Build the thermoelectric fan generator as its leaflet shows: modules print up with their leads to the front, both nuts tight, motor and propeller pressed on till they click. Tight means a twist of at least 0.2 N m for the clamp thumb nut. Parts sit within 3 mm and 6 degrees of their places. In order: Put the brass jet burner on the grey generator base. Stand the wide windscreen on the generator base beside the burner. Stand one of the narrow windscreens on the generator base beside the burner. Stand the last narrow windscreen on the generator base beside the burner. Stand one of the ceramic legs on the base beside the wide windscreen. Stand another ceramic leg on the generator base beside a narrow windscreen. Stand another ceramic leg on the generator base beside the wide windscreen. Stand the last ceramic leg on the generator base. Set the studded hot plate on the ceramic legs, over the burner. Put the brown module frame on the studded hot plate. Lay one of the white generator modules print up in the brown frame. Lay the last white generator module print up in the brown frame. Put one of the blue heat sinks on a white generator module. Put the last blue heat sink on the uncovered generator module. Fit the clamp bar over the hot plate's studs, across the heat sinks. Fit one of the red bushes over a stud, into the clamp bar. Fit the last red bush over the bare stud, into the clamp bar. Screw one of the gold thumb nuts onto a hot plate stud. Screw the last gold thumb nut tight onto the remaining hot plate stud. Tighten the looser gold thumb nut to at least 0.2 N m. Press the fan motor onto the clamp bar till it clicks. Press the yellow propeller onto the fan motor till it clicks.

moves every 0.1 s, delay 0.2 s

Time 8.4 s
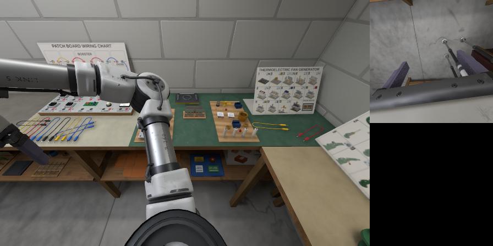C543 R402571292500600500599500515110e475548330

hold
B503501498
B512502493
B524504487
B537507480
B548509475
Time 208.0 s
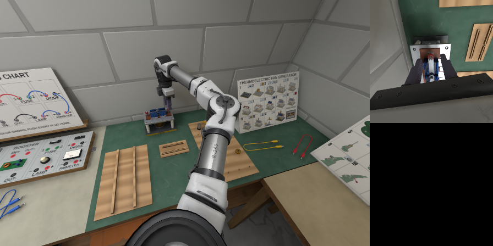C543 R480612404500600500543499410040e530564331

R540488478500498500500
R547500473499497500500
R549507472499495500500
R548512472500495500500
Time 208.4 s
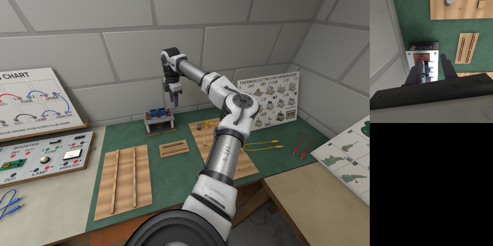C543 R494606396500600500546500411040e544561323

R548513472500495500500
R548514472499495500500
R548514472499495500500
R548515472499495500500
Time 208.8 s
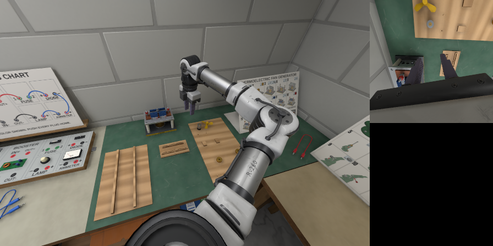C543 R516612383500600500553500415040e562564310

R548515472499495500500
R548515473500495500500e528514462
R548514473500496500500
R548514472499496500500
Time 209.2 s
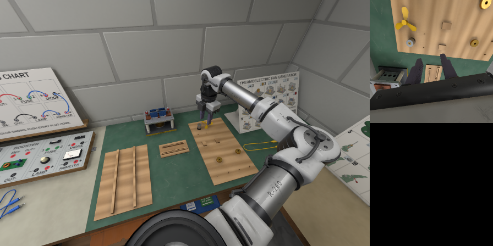C543 R533618373500600500558500419040e575568294

R548515472499495500500
R547517473500495500500
R545519474500495500500
R541521476500495500500
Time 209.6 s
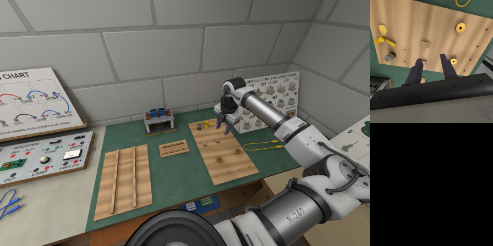C543 R553624361500600500564500423040e584573277

R535522480500495500500
R526521485500496499500
R518519490499496499500
R510516494499497500500
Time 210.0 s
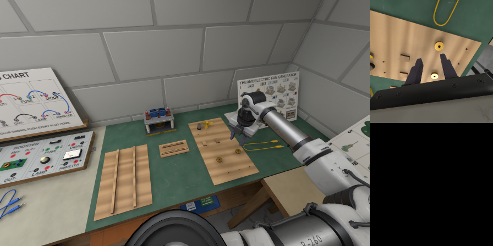C543 R567632353500600500569500427040e587578265

R506513497500498500500
R502511498
R501508500500499500500
R500504500
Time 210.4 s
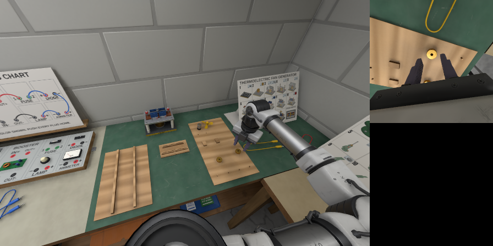C543 R570639351500600500571500430040e588580263

hold
R500500500
hold
R500501500
R500504500
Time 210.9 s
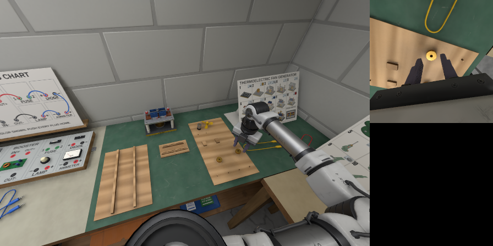C543 R570639351500600500572500430040e588581263

R500508500
R500511500
R499512499
R499511499
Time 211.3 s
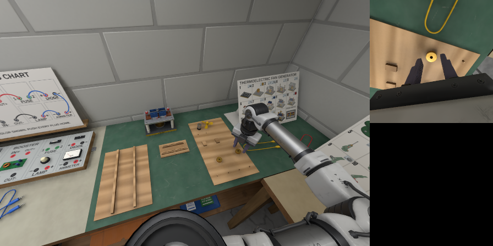C543 R570642351500600500572500430040e588582263

R500510500
R501507500
R500505500
R500502500
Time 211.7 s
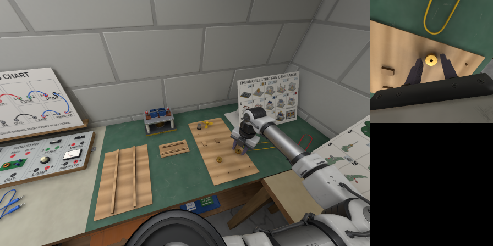C543 R570646351500600500572500430040e587584263

hold
hold
R500500500500500500476
hold
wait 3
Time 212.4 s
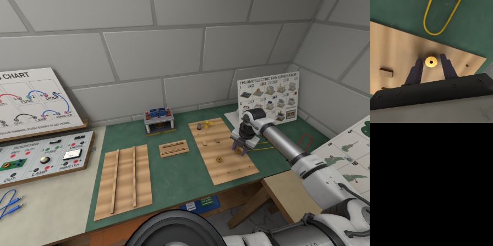C543 R570647351500600500572500430038e587584263

hold
hold
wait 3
R500496500
R500491500
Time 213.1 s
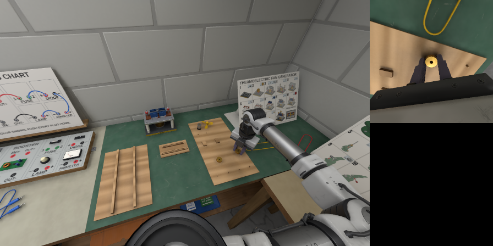C543 R570647351500600500572500430026e587584263

R499485501500498500500
R497482502500496500500
R491476504500493500500
R483472506500490500500
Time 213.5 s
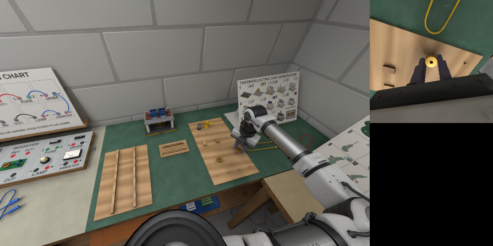C543 R569641351500600500574500433026e587582263

R473470510500488500500e496487518
R464470513500487500500e494489524
R457473516500487500500
R453477517500486500500
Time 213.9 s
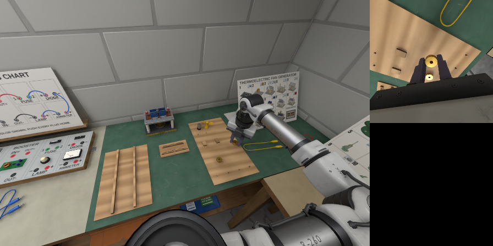C543 R557628356500600500585500447026e586576270

R451481518500486500500
R450484519500486500500
R449486519500486500500
R449488519500486500500
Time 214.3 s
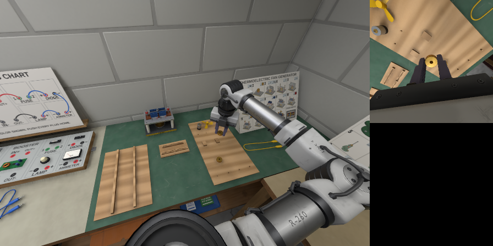C543 R540621362500600500593500462026e581571284

R449489519500487500500
R449489520500487501500
R449489520500486501500
R449489519500486500500
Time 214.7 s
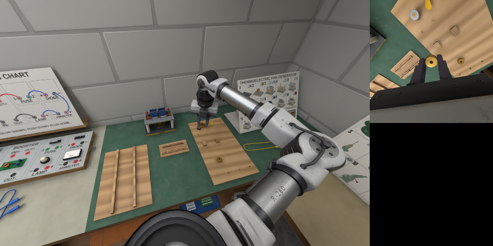C543 R516616372500600499599500483026e571568300

R448489519500486500500
R448488519500486500500
R449489519501486500500
R449489519501487500500
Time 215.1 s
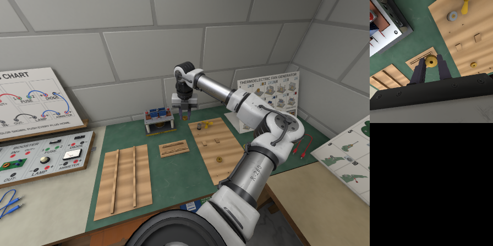C543 R497612379500600499600500501026e557565315

R449489519500487500500
R448489520500486501500
R448491520501486501500
R449493519501486500500
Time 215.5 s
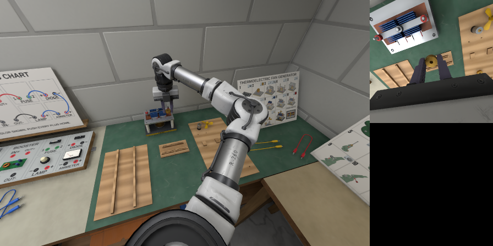C543 R476607387500600499598500521026e539563326

R454497517501486500500
R460501515501487500500
R470507512501488500500
R478510509500488500500
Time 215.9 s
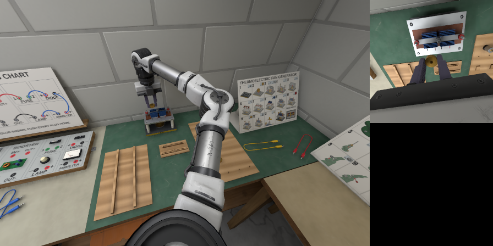C543 R455606395501600499591500541026e520562333

R486512506500491500500
R492511503500494500500
R498510501
R500507500
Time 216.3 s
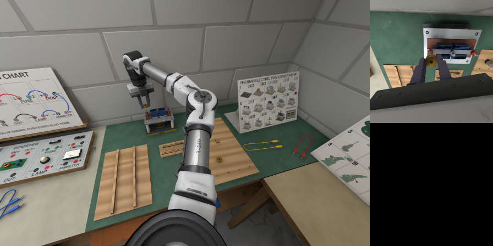C543 R450611397501600499586500552026e513564335

R500504500
hold
hold
hold
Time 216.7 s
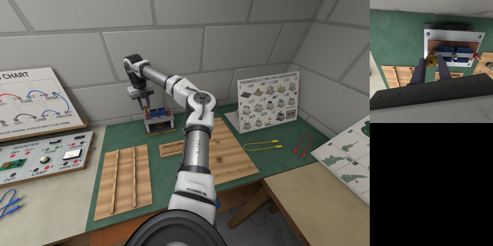C543 R450612397501600499586500552026e513565335

R500501500
R500503500
R500504500
R500505500
R500506500
R500506500
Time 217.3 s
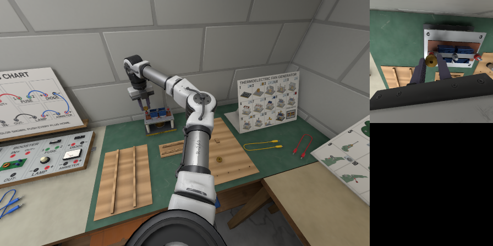C543 R450613397501600499586500552026e513566336

R500506500
R500504500
R500502500
hold
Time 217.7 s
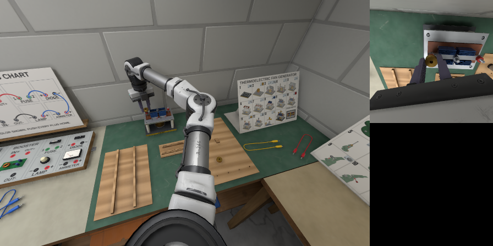C543 R450616397501600499586500552026e514567336

hold
R500501500500520500500
R500500500500541500500
R500500500501551500500
R500500500501551500500
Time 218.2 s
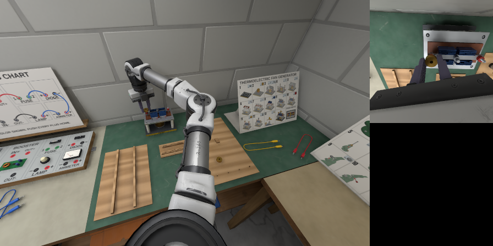C543 R450616397501600499594500535026e514567336

R500500500500551500500
R500500500500552500500
R500500500500552499500
R501500500500552499500
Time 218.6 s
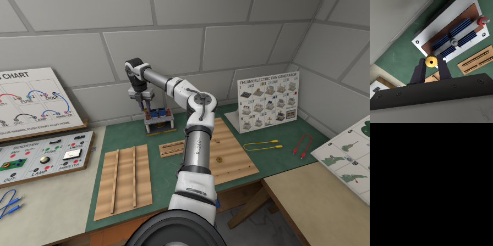C543 R450616397500600499593499464026e514566335

R501500500500552499500
R501500499500552499500e500500500
R500500499500551499500
R500500500500551499500
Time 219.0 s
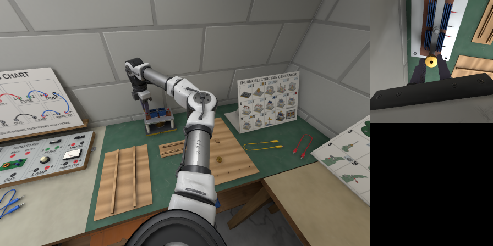C543 R450616397501600499536499407026e514565335

R500500500501552499500
R500500499501549500500
R500500500501531500500
R500500500500512500500
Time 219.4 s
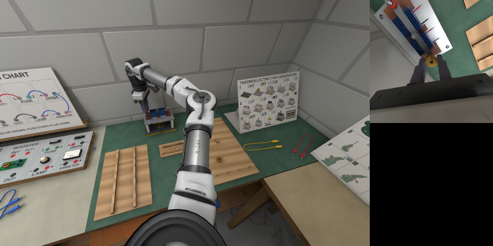C543 R450616397501600499473500404026e514564335

hold
hold
R501500500500500500515
R500500500500500500509
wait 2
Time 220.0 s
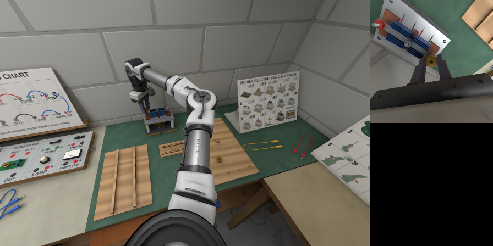C543 R450616397501600499456500410026e514564335

hold
hold
R500500500500489500500
R500500500500469500500
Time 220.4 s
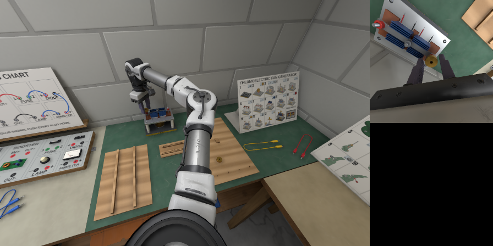C543 R450616397501600499456500410035e514564335

R500500500500453500500
R500500500500447500500
R500500500500446500500
R500500500499446500500
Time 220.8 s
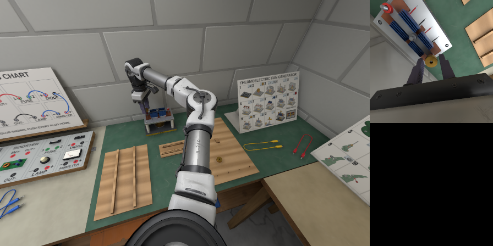C543 R450616397501600500501500400035e514565335

R500500500499446500500
R500500500499446500500
R500500500500446501500
R500499500500446501500
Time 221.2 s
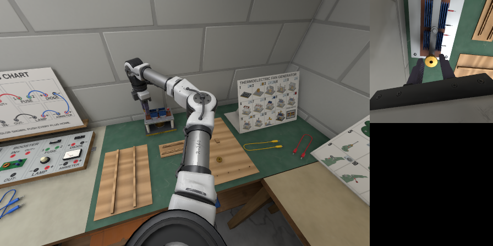C543 R450616397501600500570499429035e514566335

R500499500500446500500
R500500500500446500500
R500501500499446500500
R500500500499446500500
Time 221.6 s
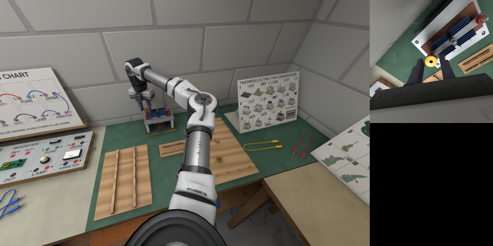C543 R450616397500600500600500498035e514567336

R500500500500458500500
R500500500500478500500
hold
hold
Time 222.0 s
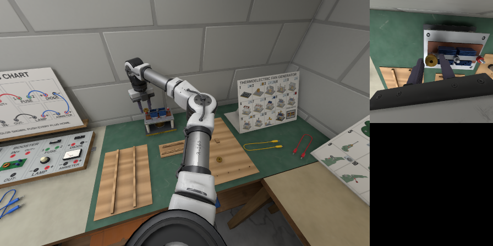C543 R450616397500600500580500560035e514567336

hold
R500500500500501500486
hold
hold
hold
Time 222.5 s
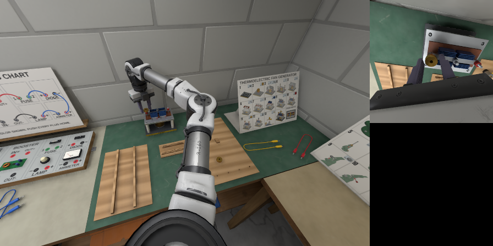C543 R450616397500600499579500561035e514567336

hold
hold
R500500500500511500500
R500500500500532500500
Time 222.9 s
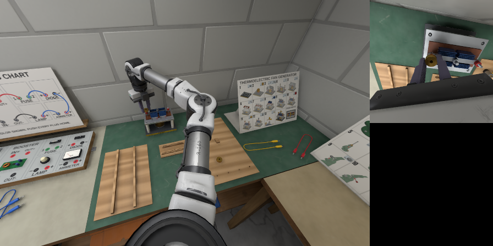C543 R450616397500600499580500561025e514567336

R500500500501548500500
R501500500501553499500
R501500500500553499500
R500500500500554500500
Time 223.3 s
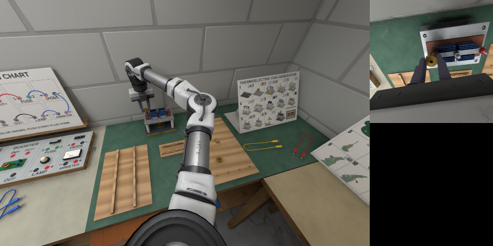C543 R450616397500600500600500508024e514566335

R500500500500554500500e500501500
R501500500500554500500
R501500500500554499500
R501500500501554499500
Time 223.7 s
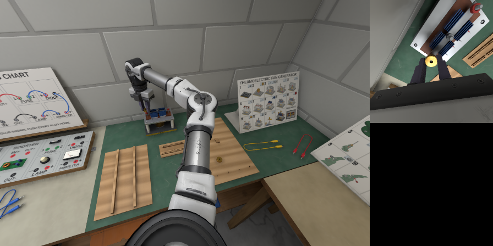C543 R450616397500600499577499436024e514566335

R500500500501554499500
R500500499500554500500
R500500500500555500500
R501501500500554500500
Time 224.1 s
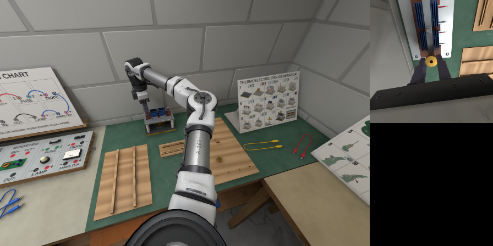C543 R450616397501600500521499402024e514565335

R500501500500543500500
R500500499500522499500
hold
hold
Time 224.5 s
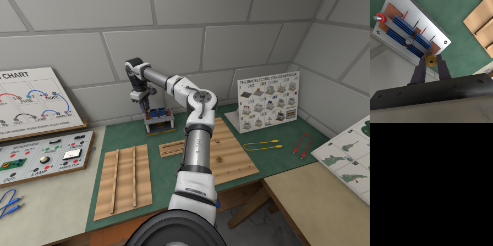C543 R450616397500600499455500411024e514564335

R500500500500500500515
R500501500500500500510
hold
hold
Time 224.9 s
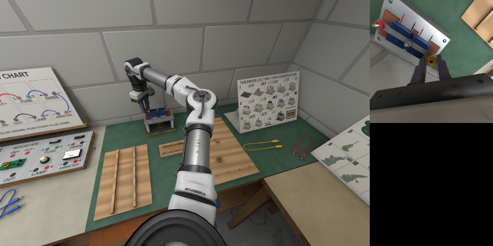C543 R450616397501600499455500411024e514563335

hold
hold
R500499500500497500500
R500499500500479500500
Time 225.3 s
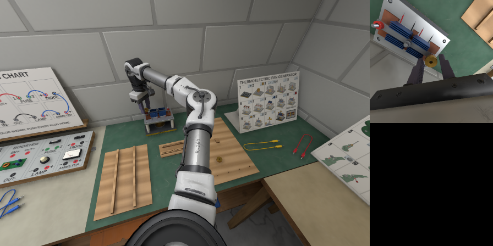C543 R450616397501600499455500411034e514564335

R500499500500459500500
R500500500500448501500
R500500500500446501500
R500500500500446500500
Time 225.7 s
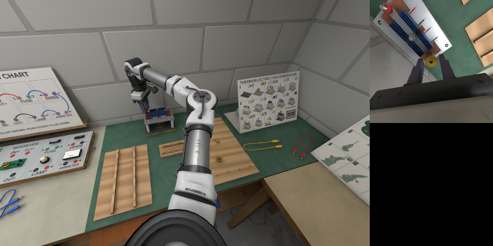C543 R450616397501600500501500400034e514564335

R500500500500446500500
R500501500499446500500
R501501500499446500500
R500500500500446500500
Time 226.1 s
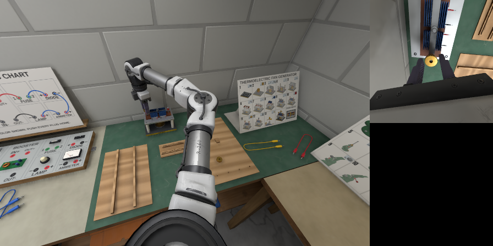C543 R450616397500600499577499436034e514565335

R500499500500446500500
R500499500500446500500
R500500500499446500500
R500501500499446500500
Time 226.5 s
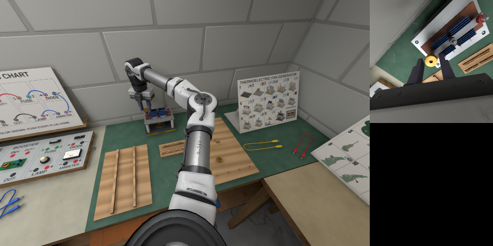C543 R450616397500600500600500498034e514566335

R500501500500449500500
R500500500500467500500
R500500500500487500500
hold
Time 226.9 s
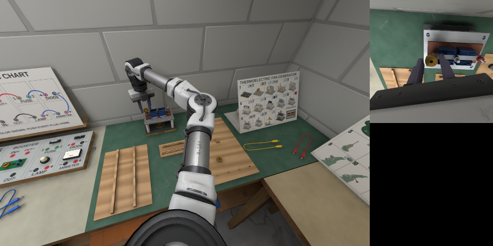C543 R450616397501600500580500560034e514567336

R500500500
R500500500500500500486
hold
hold
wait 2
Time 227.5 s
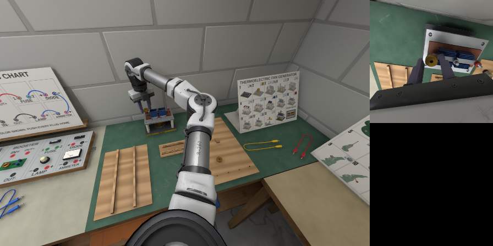C543 R450616397501600500579500561034e514567336

hold
R500500500500504500500
R500500500500521500500
R500500500500541500500
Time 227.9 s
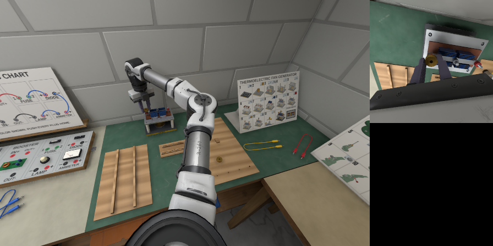C543 R450616397501600500580500560026e514567336

R500500500500552500500
R500500500500554500500
R500500500501554500500
R500500500501554499500
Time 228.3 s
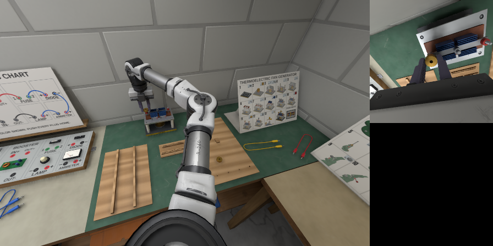C543 R450616397500600499600500499026e514566335

R500500500500554499500e499501500
R501500500500554500500
R501500500500554500500
R501500500500554500500
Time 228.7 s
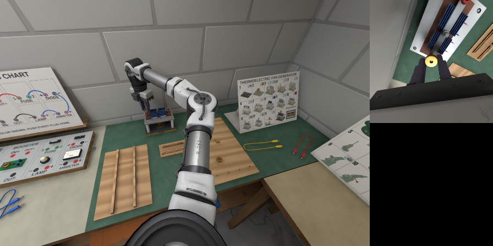C543 R450616397500600499564499423026e514566335

R500500500500554499500
R501500500500554499500
R501501500501554499500
R501501500501550500500
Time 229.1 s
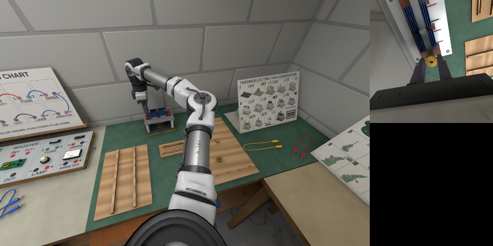C543 R450616397501600499492499400026e514565335

R501501500500533500500
hold
hold
hold
